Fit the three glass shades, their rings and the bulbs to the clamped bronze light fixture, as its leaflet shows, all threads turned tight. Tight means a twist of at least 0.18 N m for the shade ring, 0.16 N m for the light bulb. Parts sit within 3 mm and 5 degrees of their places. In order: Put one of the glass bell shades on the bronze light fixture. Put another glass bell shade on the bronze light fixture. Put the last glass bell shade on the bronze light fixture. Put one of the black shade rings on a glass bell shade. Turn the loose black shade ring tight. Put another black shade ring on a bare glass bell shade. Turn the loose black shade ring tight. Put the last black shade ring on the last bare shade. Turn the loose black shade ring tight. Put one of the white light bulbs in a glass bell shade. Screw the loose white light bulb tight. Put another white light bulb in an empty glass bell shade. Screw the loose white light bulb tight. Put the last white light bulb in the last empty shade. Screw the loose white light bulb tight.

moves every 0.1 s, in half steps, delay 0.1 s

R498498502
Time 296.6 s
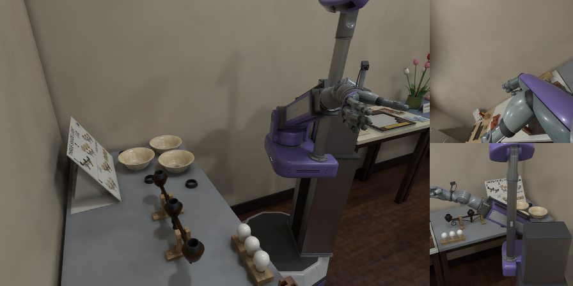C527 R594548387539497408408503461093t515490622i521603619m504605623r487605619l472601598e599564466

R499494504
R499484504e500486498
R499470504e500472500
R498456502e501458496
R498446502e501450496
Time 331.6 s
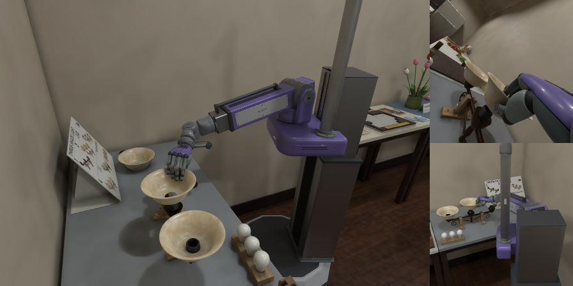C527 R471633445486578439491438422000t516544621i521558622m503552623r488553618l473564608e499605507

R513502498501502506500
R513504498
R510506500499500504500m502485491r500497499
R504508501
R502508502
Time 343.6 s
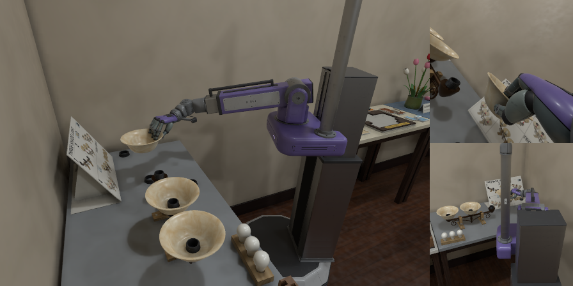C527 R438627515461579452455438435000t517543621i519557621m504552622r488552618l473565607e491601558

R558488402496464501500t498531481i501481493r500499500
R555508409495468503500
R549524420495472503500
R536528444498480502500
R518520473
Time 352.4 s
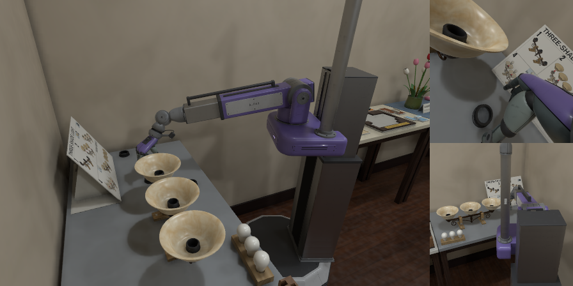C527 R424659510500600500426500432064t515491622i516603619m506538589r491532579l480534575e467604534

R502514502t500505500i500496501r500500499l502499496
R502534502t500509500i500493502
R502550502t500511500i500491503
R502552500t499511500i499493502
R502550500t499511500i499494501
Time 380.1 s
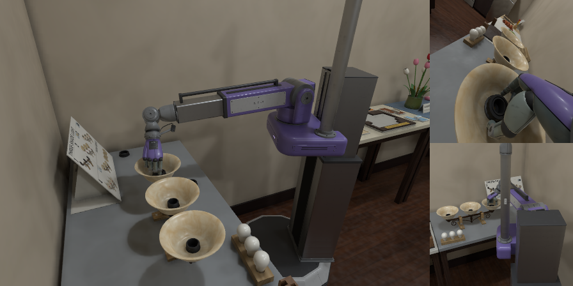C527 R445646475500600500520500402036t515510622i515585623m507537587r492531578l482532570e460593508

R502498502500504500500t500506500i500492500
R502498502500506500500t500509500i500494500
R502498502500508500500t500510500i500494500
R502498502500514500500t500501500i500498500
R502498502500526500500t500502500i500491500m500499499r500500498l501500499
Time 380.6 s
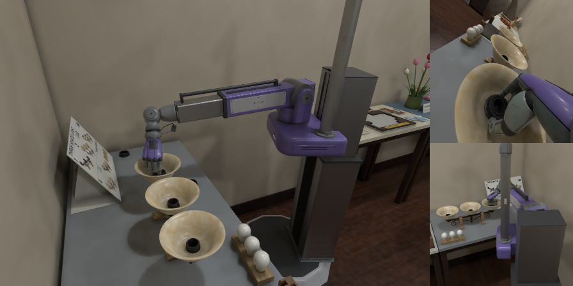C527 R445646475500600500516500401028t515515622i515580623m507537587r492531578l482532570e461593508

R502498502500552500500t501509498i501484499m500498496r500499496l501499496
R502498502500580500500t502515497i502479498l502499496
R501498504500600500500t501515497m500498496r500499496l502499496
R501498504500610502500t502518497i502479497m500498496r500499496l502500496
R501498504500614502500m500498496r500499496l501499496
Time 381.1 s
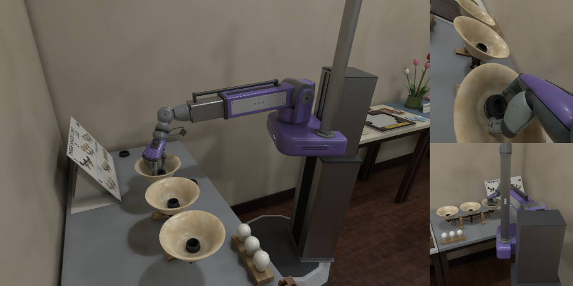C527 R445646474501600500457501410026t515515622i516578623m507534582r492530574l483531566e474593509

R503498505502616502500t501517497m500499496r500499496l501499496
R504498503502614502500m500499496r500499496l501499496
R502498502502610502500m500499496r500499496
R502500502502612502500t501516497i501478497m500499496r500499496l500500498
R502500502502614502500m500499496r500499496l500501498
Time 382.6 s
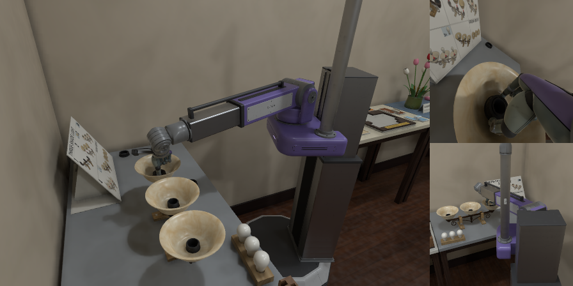C527 R445646475500600500481500598025t515515622i515577623m507533570r492529565l483531557e475593463

R504498503500498500500t501510498i501489499r500500499
R504498503500494500500t500501500i500499500r500500499
R502498502500486500500t500499500i500501500r499500500
R502498502500474500500t499499500r499500500
R502498502500448500500t499499500i500501500r500500499
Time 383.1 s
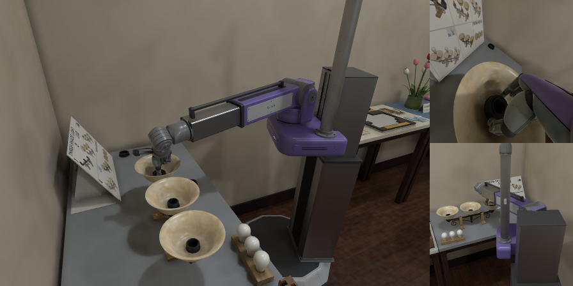C527 R445646475500600500474500597027t516513622i515579623m507533570r492529565l483531557e476593464

R502498502500420500500t499499500r500500499
R502498502500400500500t499495500i500504500
R502498502500388502500t499495500i500506500m500501508r500501506l500499505
R502498500500384502500m500501511r500501507l500499507
R502498500498384502500t500501500m500502511r500501505l500500506
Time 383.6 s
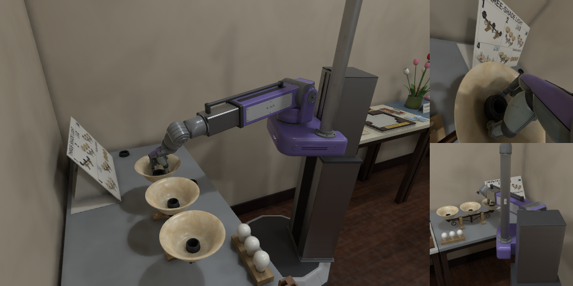C527 R445646475501600501415501552035t515508622i515584623m507533574r492529568l483530559e489593475

R502496500498384502500m499503508r500501503l500501504
R502496502496386501500m500501503r500501503l500501503
R500496502498386502500m500501503l500502505
R499496504496388501500m500501503r500501503
R500496502496386501500r499501503l500501502
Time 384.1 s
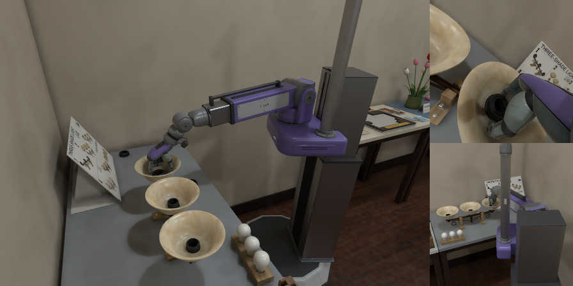C527 R445646475501600502410501457035t515510622i515585623m507535584r492531574l482532566e492593498

R500496502496386499500m500501502l500501502
R500496500496384499500r500500502
R500496502496384499500m500500501r500500501l500500502
R500496502496394499500
R500496502498408498500
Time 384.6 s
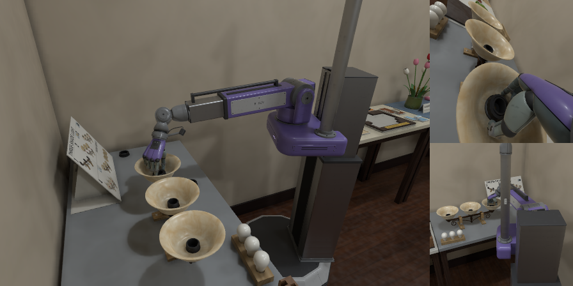C527 R445646475499600501486501401035t515510622i515585623m507536586r491531578l482532569e472593509

R502496502498440498500l500500501
R502498502498474498500
Rl500500501
hold
hold
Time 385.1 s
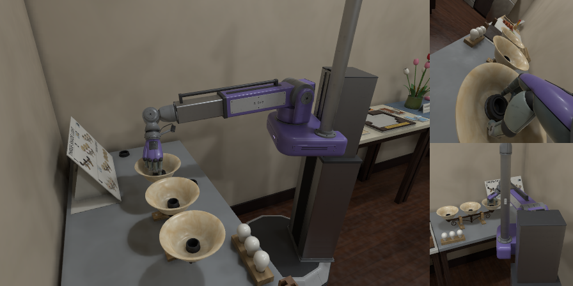C527 R445646475500600500520500402035t515510622i515585623m507536587r491531578l482532570e460594508

R502496500500502500500t500502500i500496500
R502496500500504500500t500506500i500493500
R502498502500506500500t500509500i500490500
R502498502500508500500t500509500i500494500
R502498502500514500500t500498499
R502498502500526500500t501505499i501489500m500499498r500499497l501500499
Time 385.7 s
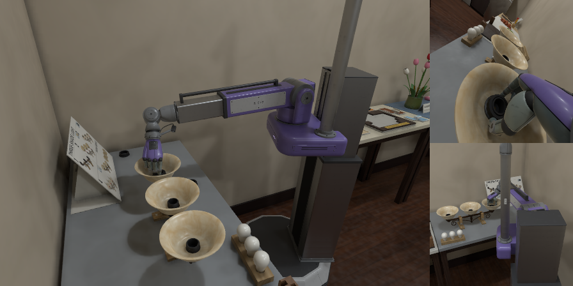C527 R445646475500600500517500401028t514515623i515580623m507536587r491531578l482532570e461593508

R500500502500554500500t502512497i502482498m500498496r500499496l502499496
R501498504500580500500t502516497i502480498m500498496r500499496
R501498504500600500500t502518496i502479497m500498496r500499496l502499496
R501500504500608502500m500498496r500499496l501499496
R501498504502614502500m500498496r500499496l501499496
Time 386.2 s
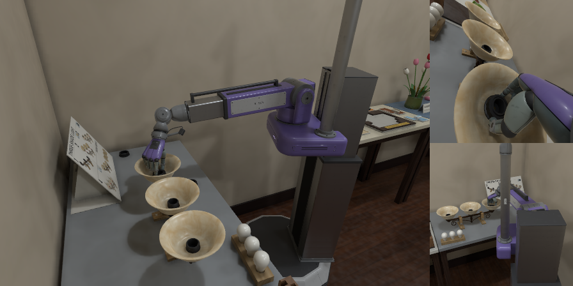C527 R445646474501600500465501406025t515515622i515578623m507534582r491530575l483531566e474593509

R504498503502616502500t501516497m500499496r500499496l501500496
R502498502502614502500m500499496r500499496l501500497
R502498502502612502500m500499496r500499496l501500497
R502498502502612502500m500499496r500499496
R502498502502614502500
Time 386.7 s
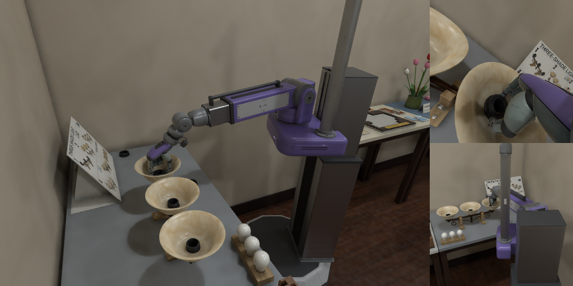C527 R445646475501600500403501476024t515516622i515578623m507532576r492529569l484530560e493593496

R502498502502616500500m500500497r500500496l500501499
R502498502502616500500
R502498502502616500500
R502498502502614498500m500501498r500500497
R502498502502606498500
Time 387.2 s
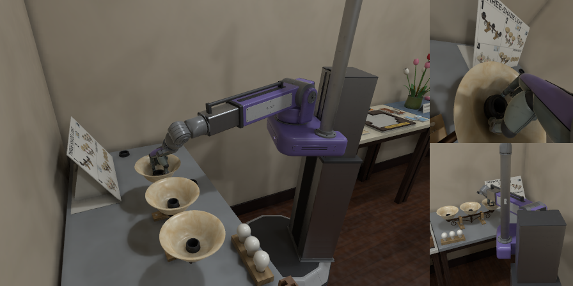C527 R445646475500600499426501568024t515515622i515577623m507531572r492528566l483531557e489593474

R502498502502594498500
R502498502502558498500
R500498502502526498500
hold
hold
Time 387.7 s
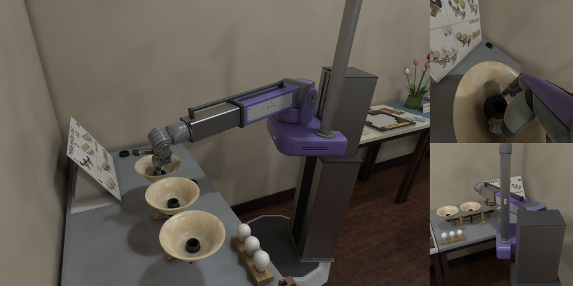C527 R445646475499600500481500598025t515515622i515577623m507532571r492528565l483531557e475594463

R502498502500498498500t501514498i501484498m500500499
R502498502500494500500t500505500i500494500r500500499l501500500
R502498502500486500500t500499500i500501500m500500501r500500501l501500500
R502498502500474500500m500500501r499500500l500500501
R502498502500446500500i501501500r500500499l500500501
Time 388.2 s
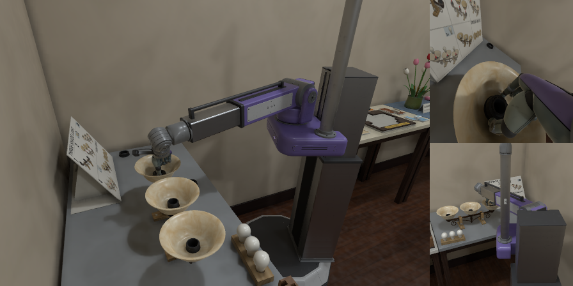C527 R445646475500600500477500597026t515514622i515578623m507532570r492528565l484531556e476594463

R502498502500420500500t499499500r500500499
R502498502500400500500t499497500i500503500
R502498502498388502500t500494500i500506500m500501504r500500503l500500502
R502498500498384502500i500506500m500502509l500499505
R502498500498382502500t500499500i500503500m500502511r499502506l499501507
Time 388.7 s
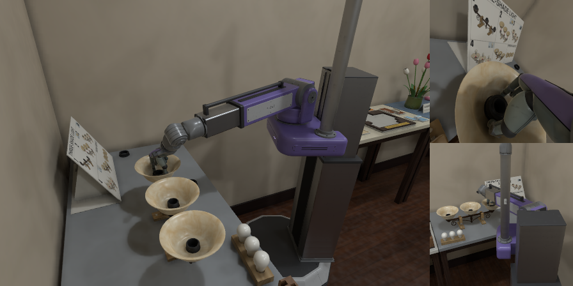C527 R445647475501600500421501561032t515510622i515582623m507532572r492528566l483531557e489594475

R502496500498384502500t500502500m500503510r499502506l500500507
R502496502498386502500m500502507r500501505l500501508
R502496502498386502500r500501504l500501506
R499496504496386501500m499501503r500501503l500502505
R499496504496388501500r500501502l500501502
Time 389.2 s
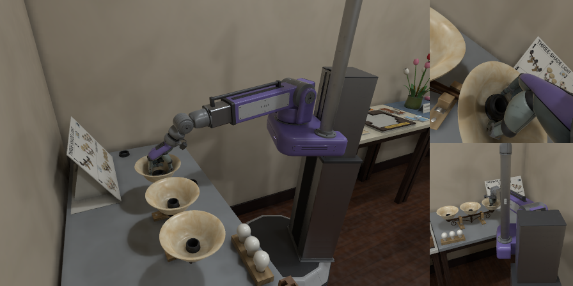C527 R445647475501600502406502465035t515510622i515585623m507536585r492530575l482531567e492593498

R500496502496386499500l500501502
R500496500496384499500r500500501
R500496502496384499500
R500496502496394499500l500500501
R502496502498406498500
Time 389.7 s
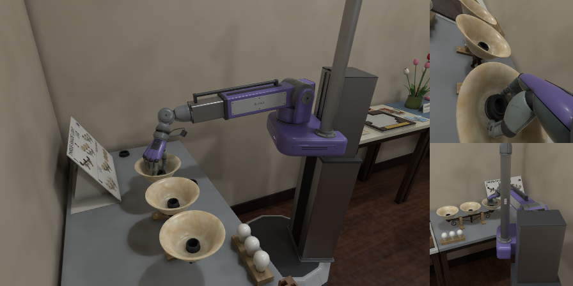C527 R445647475499600501476501403035t515510622i515585623m506536587r492531578l482532570e472594509

R502496502498440498500
hold
hold
R502498502500500498500
hold
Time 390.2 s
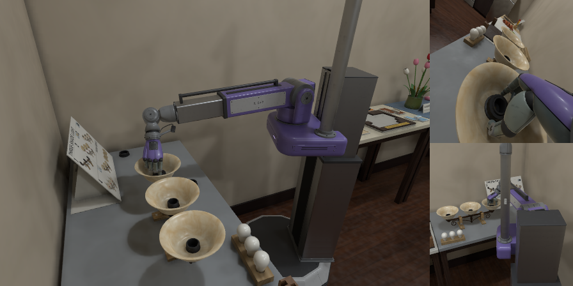C527 R445646475499600500520500402035t515510622i515585623m506536587r492531579l482532570e460594508

Rt500502500i500497500
R502498500500502500500t500506500i500493500
R502498500500504500500t500509500i499490500
R502498502500506500500t500510500i499494500
R502496502500510500500t500499500i500496500r500500499
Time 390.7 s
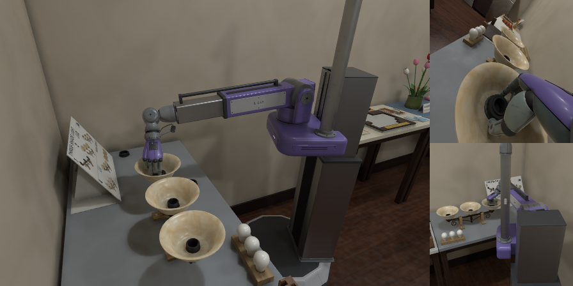C527 R445647474500600500519500402029t515514622i515580623m506536587r492531579l482532570e460594508

R502498502500518500500t501506499i501489500m501499497r500499497l501500498
R502498502500530500500t501512497i502481498m501498496r500499496l501499496
R501498504500546502500t502516497i502480498m500498496r500499496l502499496
R501498504500556502500t502516497m500498496r500499496l502499496
R501498504500560502500m500498496r500499496l502500496
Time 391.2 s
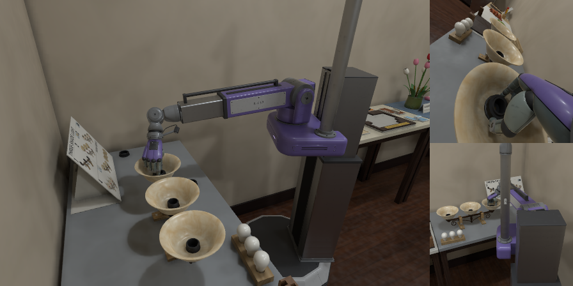C527 R445647474500600501498501400026t515515622i516578623m507535583r492530575l482531567e466594509

R502498502500560500500m500499496r500499496l501499496
R502496502500558500500i501480497m500499496r500499496l501499496
R501496504500558502500m500499496r500499496l500499496
R501498504500558502500t504516497m500499496r500499496
R501498504500558502500t506516497m500499496r500499496
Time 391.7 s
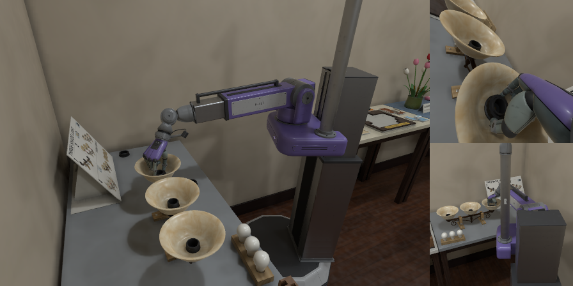C527 R445647474501600500450500414025t512515622i517578623m507533577r492529570l484530560e479593508

R501496504500558502500t509516497m500499496r500499496l500501498
R502496502502552502500
R501498504502538500500m500500497r500500497
R501498504500526500500
R502498502500496500500t510516497r500501498
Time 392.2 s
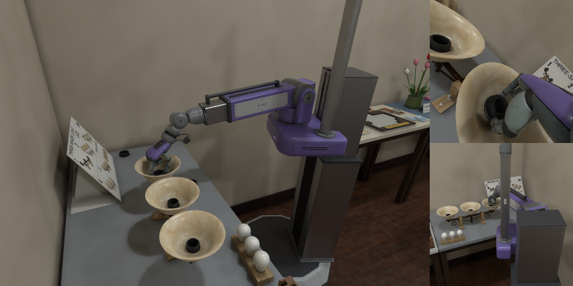C527 R445646474500600500418500442023t511516622i517577623m507531572r492528566l483531557e488593503

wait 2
R502498502
Rt509516497i500482498m500501499r500501498
Rt507511499i500487499
Rt502503500i500496500m501500500r500500499
R502496502t500499500i500501500m500499501r500499501
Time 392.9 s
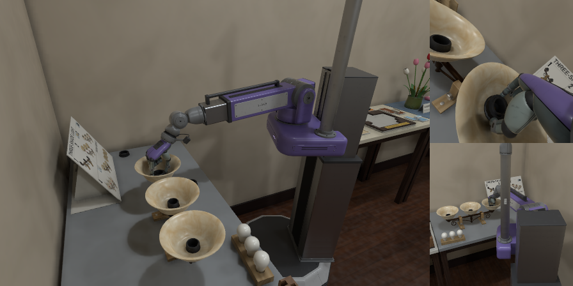C527 R445646474500600500420500440024t513515622i517577623m507533570r492529564l483531557e488593503

R502494502
Rt500499500i500501500
hold
Rt500497500i500503500
Rt501494500i500508500m500501505r500500503l500500504
Rt502495500i499507499m500502509r499501506l499500509
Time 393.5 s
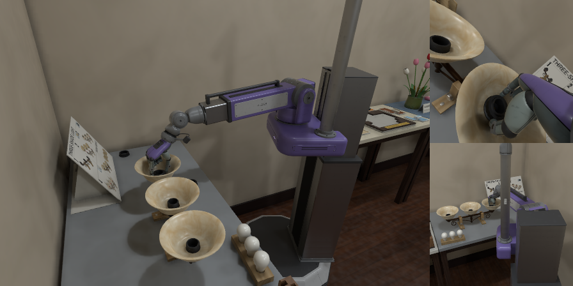C527 R445646474500600500419500441028t512513622i517580623m507531571r493528565l483531557e488593503

Rm500502509l499500506
Rt502501500i499499500m500503509r499503507l500500506
R502486502t501498500i499502500m500503507l501500505
R502468502t501496500i500504499m500502505r500502505
R498450508499500504500m500501503r500501503l500501502
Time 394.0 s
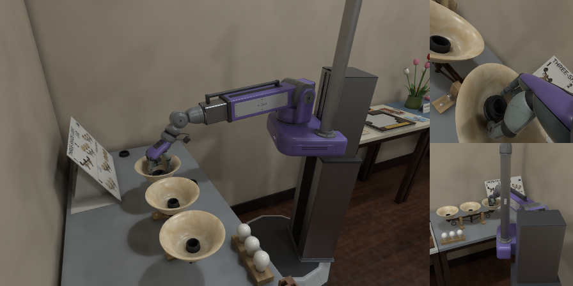C527 R445645474500600500419500441037t515508622i516586623m507535583r492530575l482530566e488592503

R493442517497502505500t500497500l500501502
R480438537494506511500
R466436558492512519500l500501502
R454442578491516525500
R446454587491518527500
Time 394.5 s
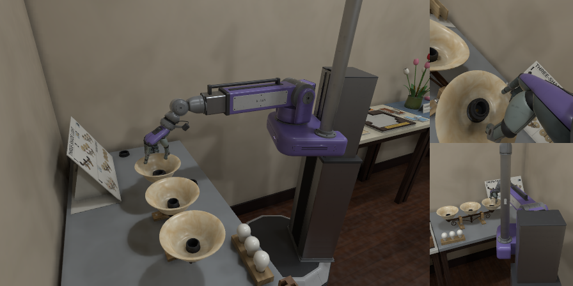C527 R440631481493600497417492444044t515504622i516590622m507536586r492532578l482531569e489583509

R440470594490520529500l500501501
R438482598492520529500
R440492596492520529500
R438500596492520529500
R438508596495518525500
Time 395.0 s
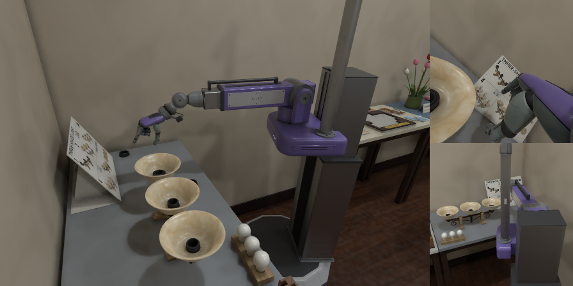C527 R425624503469595492414468460044t515504622i516591622m507536586r492532578l482532570e488584526

R436514595498518518500
R436520595498518510500
R436524593499520504500
R437530591500518502500
R437536589500518500500
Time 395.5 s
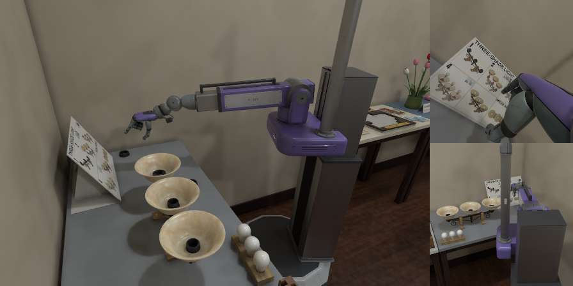C527 R408628527456590495414456474044t515504622i516591622m507536586r492532578l482532570e478592541

R435540589499518494500
R436542587499518484500
R436548587499516475500
R436552583500516471500
R439558580500516471500
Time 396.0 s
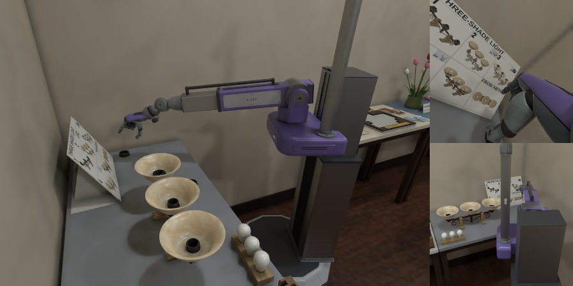C527 R392638549464593500407465488044t515504622i516591622m507536586r492532578l482532570e460598554

R442562578498516471500
R444570575498514469500
R448574567498512469500
R458574555499510473500
R470568539498506481500
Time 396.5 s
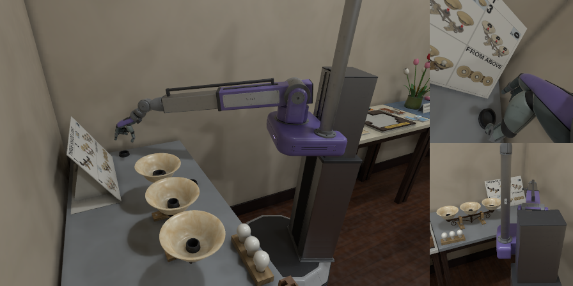C527 R378655568490599501400490500044t515504622i516591622m507536586r492532578l482532570e436604568

R485556524498504489500
R494540511
R502522502
R502510500
R502502500
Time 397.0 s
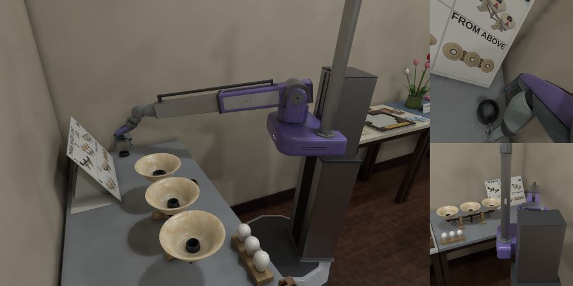C527 R374669574499600499400500503044t515504622i516591622m507536586r492532578l482532570e427614573

R500500500500500498500
hold
R502496500500500500500
hold
R502500500t500502500i499498500
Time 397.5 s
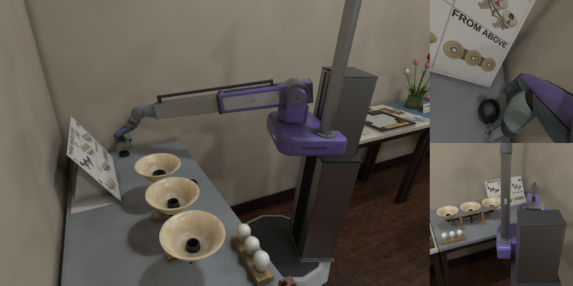C527 R374669573500600500400500503044t515504622i516591622m507536586r492532578l482532570e426614572

R500514498t500505500i499495501
R498528498t500509500i500492501
R500532498t500510500i500490501
R500524500500498500500t500508500i500489500
R502518500t500506500i500490500
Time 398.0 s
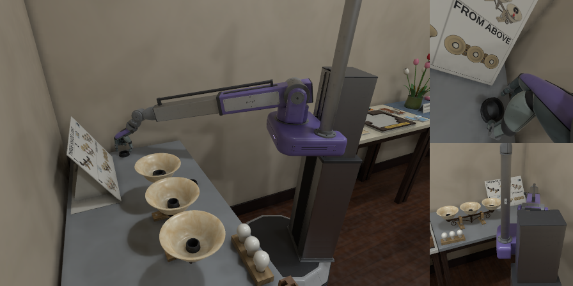C527 R374674573500600500400500503033t515512622i515583623m507536586r492532578l482532570e426618572

R502512500t500504500i500497500
Rt500498500
R502502500t501505499i501492500m500499497r500499496l501499498
Rt502512498i502483499m500498496l501499496
Rt501514498m500498496r500499496l502499496
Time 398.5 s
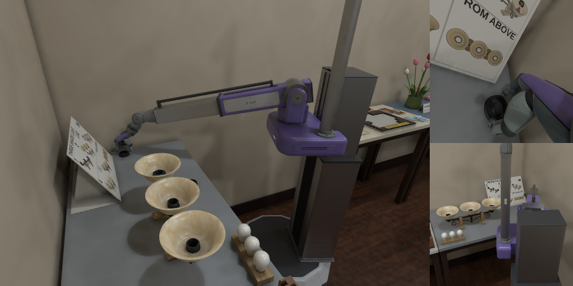C527 R374677573500600500400500503028t515514622i515578623m507536586r492531578l482532570e426621572

Rt501518497i502479497m500498496r500499496l502500496
Rt501523495i502477496m500498496r500499496l502500496
Ri502477496m500499496r500499496l501499496
Rm500499496r500499496l500499496
Rt501522495m500499496r500499496l500499496
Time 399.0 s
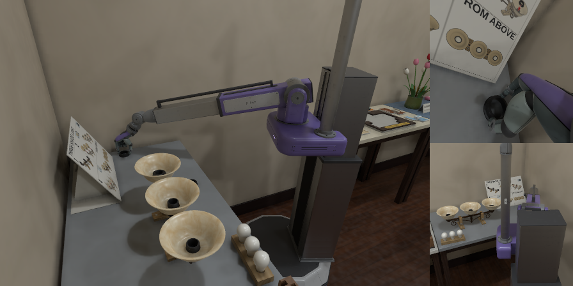C527 R374677573500600500400500502024t515514622i515575623m507533578r492530571l484530561e426621572

Rm500499496r500499496
Rm500499496r500499496l501500498
R502490500m500500497r500500496l500501498
R502478500
R505462493m500501498r500500497
R512450482500498500500
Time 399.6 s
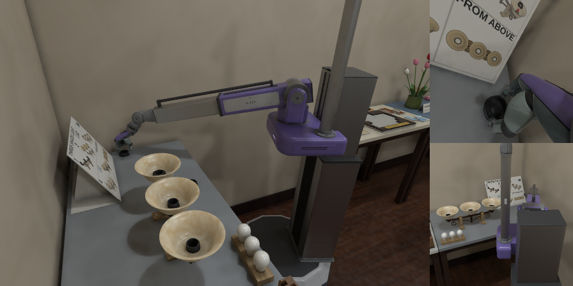C527 R374675573500600500400500502024t515514622i515575623m507532573r492529566l483531557e426619572

R520436461500492500500m500501498r500500497
R528424440500486500500
R538422424500480500500
R541424416500476500500
R546432413500472500500
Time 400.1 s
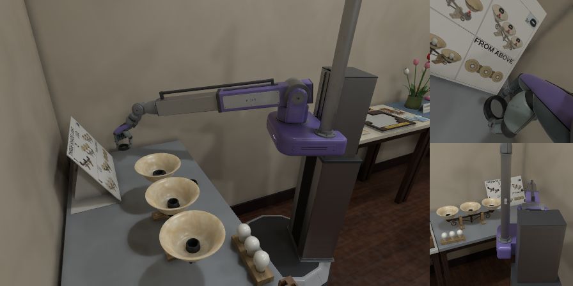C527 R379660562500600500400500494024t515514622i515575623m507533571r492529564l483531556e431605564

R549436410500470500500
R551440408498468500500
R551442406498468500500
R553450407498468498500
R554452405498468498500
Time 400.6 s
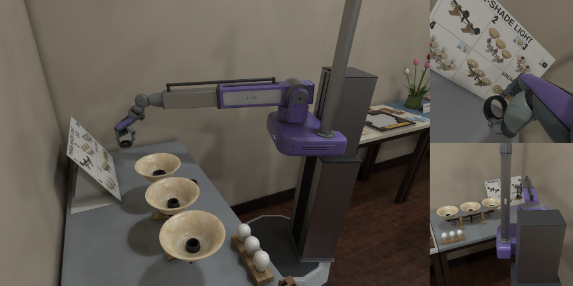C527 R391644539499600501405500469024t515514622i515575623m507533571r492529564l483531556e441592550

R556456405498466500500
R558456405498466500500
R560460402498464500500
R560464404498464500500
R560466402498462500500
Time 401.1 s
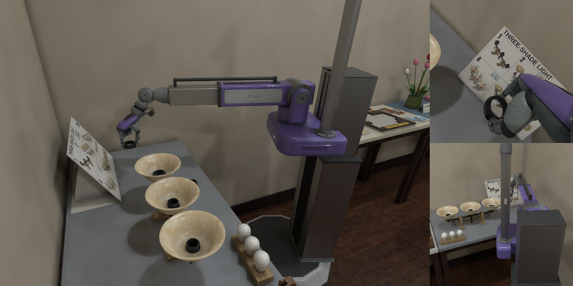C527 R404633515500600500418500443024t515514622i515575623m507533571r492529564l483531556e451583535

R562470402500460498500
R562474406498458498500
R563478409498458498500
R561480410498458500500
R561484410498460500500
